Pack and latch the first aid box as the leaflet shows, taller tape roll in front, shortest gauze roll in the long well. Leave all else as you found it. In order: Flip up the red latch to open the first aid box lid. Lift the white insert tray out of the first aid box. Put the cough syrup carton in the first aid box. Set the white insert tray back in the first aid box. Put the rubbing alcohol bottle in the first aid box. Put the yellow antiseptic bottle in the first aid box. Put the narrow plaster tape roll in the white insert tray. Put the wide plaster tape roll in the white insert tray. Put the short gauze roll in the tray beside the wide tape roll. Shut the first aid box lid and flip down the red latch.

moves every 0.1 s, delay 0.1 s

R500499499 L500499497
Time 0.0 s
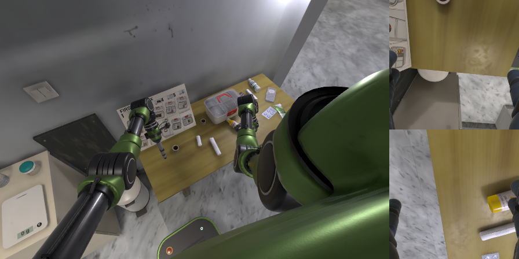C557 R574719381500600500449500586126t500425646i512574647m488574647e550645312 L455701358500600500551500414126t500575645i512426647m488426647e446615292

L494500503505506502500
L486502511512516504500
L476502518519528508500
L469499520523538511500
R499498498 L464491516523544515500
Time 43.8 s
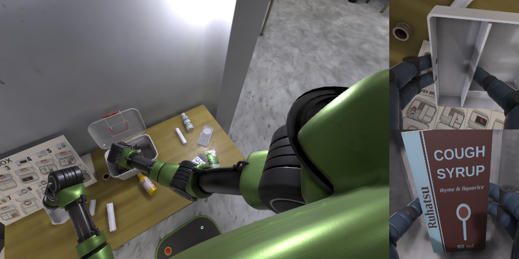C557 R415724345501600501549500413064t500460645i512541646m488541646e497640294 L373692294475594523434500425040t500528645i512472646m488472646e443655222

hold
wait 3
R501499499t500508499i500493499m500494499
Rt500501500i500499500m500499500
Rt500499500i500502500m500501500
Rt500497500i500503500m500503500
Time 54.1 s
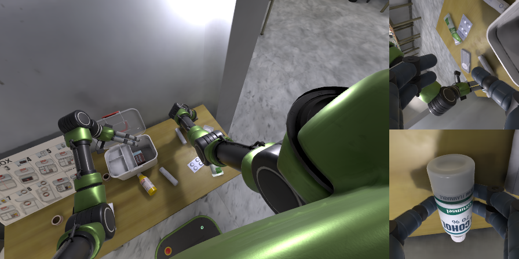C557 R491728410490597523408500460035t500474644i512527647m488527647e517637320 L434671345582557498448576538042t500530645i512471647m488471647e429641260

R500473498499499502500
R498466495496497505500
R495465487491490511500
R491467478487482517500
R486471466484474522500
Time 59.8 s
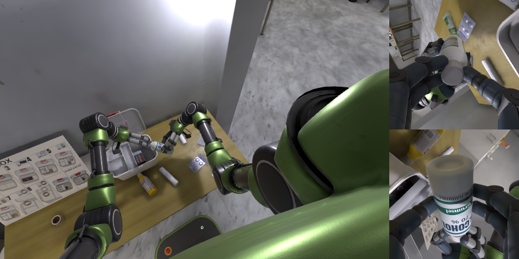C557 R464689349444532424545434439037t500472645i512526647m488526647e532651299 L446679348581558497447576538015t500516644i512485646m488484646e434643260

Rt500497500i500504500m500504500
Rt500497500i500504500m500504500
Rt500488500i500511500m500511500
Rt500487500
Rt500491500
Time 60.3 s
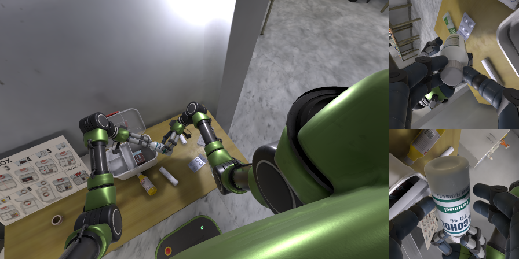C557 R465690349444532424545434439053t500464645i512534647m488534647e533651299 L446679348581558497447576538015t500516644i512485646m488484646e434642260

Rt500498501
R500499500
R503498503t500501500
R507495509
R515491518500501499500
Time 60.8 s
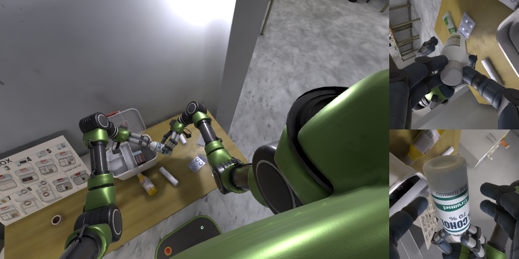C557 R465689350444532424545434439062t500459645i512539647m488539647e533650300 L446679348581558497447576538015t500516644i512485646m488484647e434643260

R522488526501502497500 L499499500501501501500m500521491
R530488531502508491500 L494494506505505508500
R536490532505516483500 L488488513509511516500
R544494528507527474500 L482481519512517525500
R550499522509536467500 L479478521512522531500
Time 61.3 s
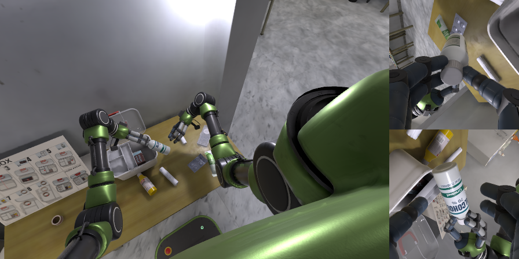C557 R478685363438545435522431431063t500459645i512539647m488539647e536650302 L443676352571570494441564549015t500516644i512485646m488484647e435641263

R555503517511542463500 L479479521510523535500
R557506514512544463500 L481483518509522538500
R559507513513545463500 L484491516510520539500
R560508513514546464500 L488497514512518538500
R561508512516545464500 L492502511512515532500
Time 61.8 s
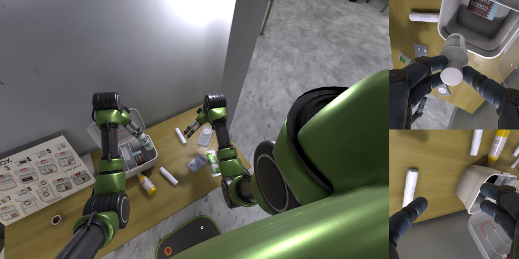C557 R503689372448584486443453433063t500459645i512539647m488539647e539654285 L433671360522597492438520576015t500516644i512485646m488484646e441638269

R559508511517543466500 L495503509510511524500
R549506508515535471500 L498502504506506514500
R537503506513526478500
R521501503508515486500
L499500499
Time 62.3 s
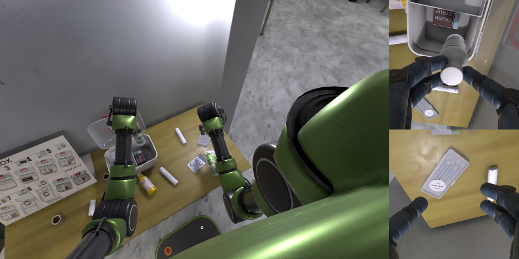C557 R523692376485597521406493466063t500459645i512539647m488539647e540655278 L432672363499600500444500583015t500516644i512485646m488484646e445640266

hold
hold
hold
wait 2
L500500498
hold
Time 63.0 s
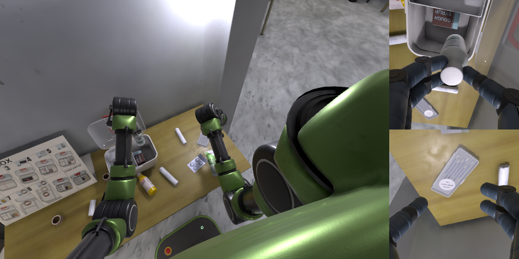C557 R524692376488597522406496467063t500459645i512539647m488539647e540655278 L432672363499600500444500583015t500516644i512485646m488484646e445640266

hold
hold
L500510499
L501521499501500500500
L501532498
L501537499
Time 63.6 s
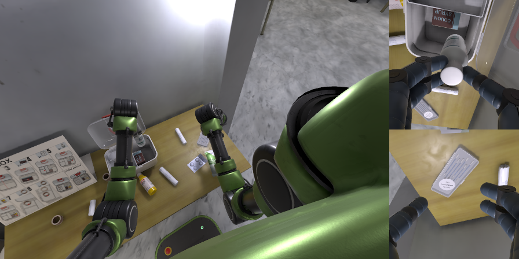C557 R524692376488597522406496467063t500459645i512539647m488539647e540655278 L432677363499600500444500583015t500516644i512485646m488484646e445641264

L500540499
L500540499t500478490m500521490
L500536498
L500531498
L500525498
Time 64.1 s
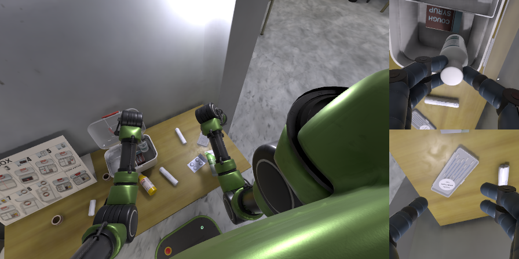C557 R524692376488597522406496467063t500459645i512539647m488539647e540655278 L432694363500600500444500583015t500516644i512485646m488484646e445643262

L500521499
L500515499
L500511499
hold
hold
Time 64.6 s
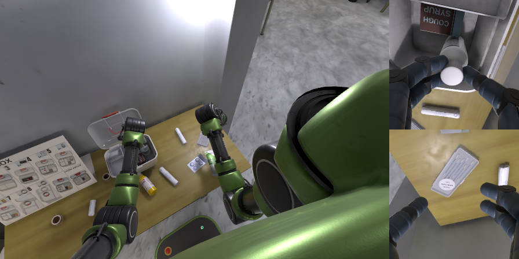C557 R524692377488597522406496467063t500459645i512539647m488539647e540655278 L432702363499600500444499583015t500516644i512485646m488484646e446643262

hold
Rt500499500i500502500m500501500 Lt500483493i500515494m500516493
Lt500494498i500505498m500506498
Lt500501500i500499500m500499500
Rm500501500 Lt500502500i500498500m500498500
Lt500503500i500497500m500497500
Lt500504500i500496500m500496500
Lt500510500i500490500m500490500
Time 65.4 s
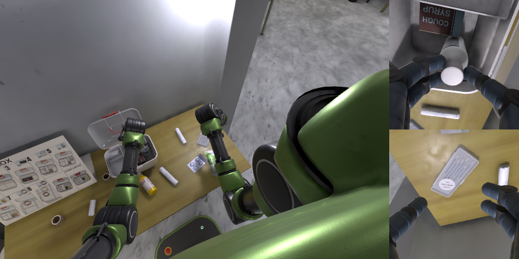C557 R524692377488597522406496467065t500458645i512541647m488540647e540655278 L432702363499600500444499583022t500520645i512481646m488481647e445643262

Lt500509501
Li500494500m500494500
Lt500502501
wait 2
R498500497
R486502487498498500500
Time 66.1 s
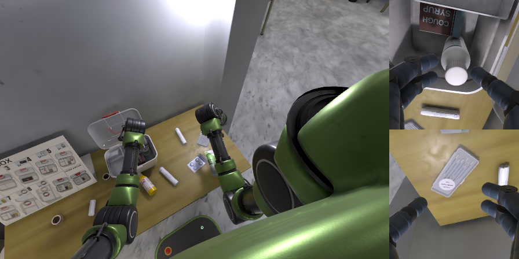C557 R524692376488597522406496467065t500458645i512541647m488540647e540655278 L432702363499600500444499583039t500529646i512473646m488473647e445643262

R470505475496496500500
R455507463493494500500 L499494499
R445508455491492500500 L498487497
R441509451491491501500 L495475493502497500500
R439509449491490501500 L491467486505492500500
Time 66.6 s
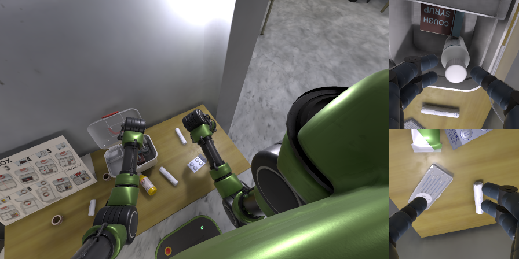C557 R506695362487598512409493460065t500458645i512541647m488540647e540655275 L432698363499600501443499582039t500529646i512473646m488473647e445643261

R440510448492489502500 L480465470507484500500
R440510447492488502500 L470468455509477499500
R440510447493487503500 L460474443508474499500
R439510447494486503500 L455480437507472499500
R439510448495485504500 L453484435506473499500
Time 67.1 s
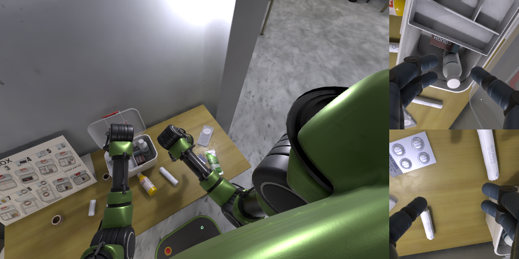C557 R480700340484599500417486445065t500458645i512541647m488540647e539655274 L419685346499599513421491561039t500529646i512473646m488473647e444651244

R440510448495485504500 L453487434506473499500
R441509448494487502500 L453487434505473500500
R444507448494490501500 L453488433505473500500
R454504456494493499500 L454488434505473500500
R466502466495496498500 L456489437505474500500
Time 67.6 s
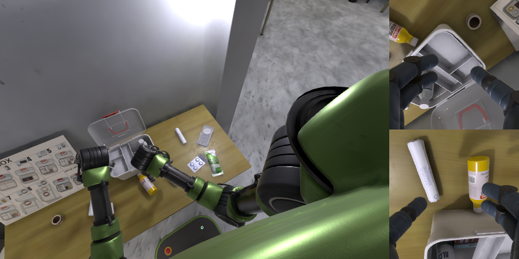C557 R456703319483598490428480433065t500458645i512541647m488540647e531655277 L399680318494598520404489524039t500529646i512473646m488473647e444655225

R480501480496498498500 L464491447504478501500
R491500490 L474493460503483501500
L486496476
L494498489
hold
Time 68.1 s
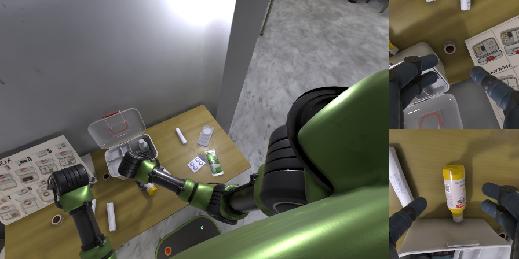C557 R451704313485598486429479433065t500458645i512541647m488540647e526654278 L388677303489597523401488502039t500529646i512473646m488473647e447655217

hold
hold
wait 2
L502499500
R501500500
hold
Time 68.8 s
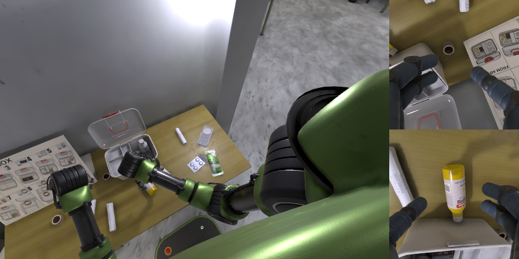C557 R451704314485598486429479433065t500458645i512541647m488540647e527654278 L388677303488597522401488502039t500529646i512473646m488473647e447655217

L501499500
hold
hold
R494509501
R487519503
R480530504
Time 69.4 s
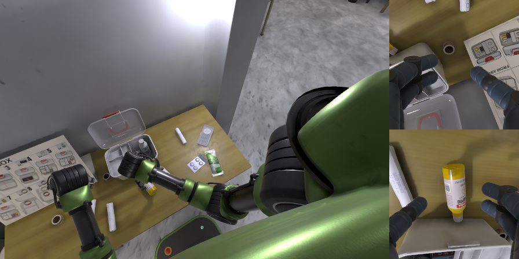C557 R449707314485598486429479433065t500458645i512541647m488540647e525654278 L388677303488597522401487502039t500529646i512473646m488473647e447655217

R479536504500501500500
R483537503
R489536501
R496531500
R499526500
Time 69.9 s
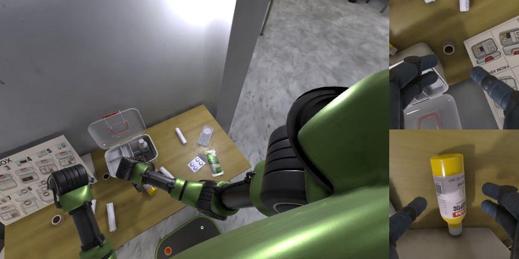C557 R442722315485598486428480433065t500458645i512541647m488540647e518652281 L388677303488597522401488502039t500529646i512473646m488473647e447655217

R501519500
R501514500
hold
R501503499
hold
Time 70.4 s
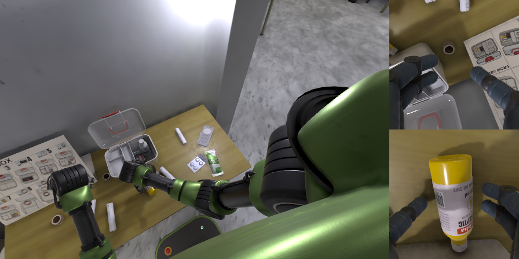C557 R442728315485598486429479433065t500458645i512541647m488540647e517651281 L388677303488597522401488502039t500529646i512473646m488473647e447655217

hold
Rt500509500i500492500m500492500 Lt500501500i500499500m500499500
Rt500512500i500488500m500488500
Rt500512500i500488500m500488500
Rt500512500i500488500m500488500
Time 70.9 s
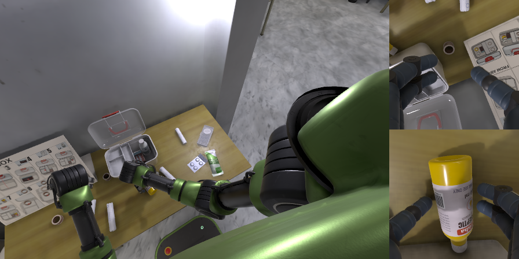C557 R442728315485598486429479433046t500468645i512531647m488531647e517651281 L388677303488597522401488502040t500529646i512472646m488472647e447655217

Rt500512500i500488500m500488500
Rt500504499i500497499m500496499
Rt500511496i500492497m500491497
Rt500519492i500486495m500485494
Rt500521492i500485495m500484495
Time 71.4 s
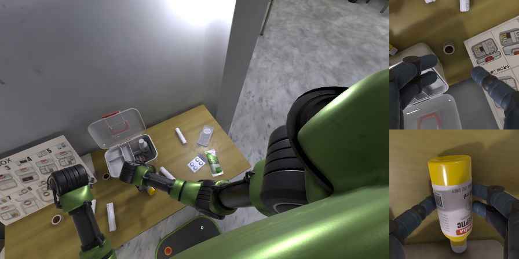C557 R442728315485598486429479433036t500473645i512527646m488527646e517651281 L388677303488597522401488502040t500529646i512472646m488472647e447655217

Rt500521492i500483495m500482495
Rt500521493
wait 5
R502495498 L509497506500502498500
R503489495 L522494518500508494500
R508479489503499500500 L537490532499514489500
R513470484508497501500 L549486542498520486500
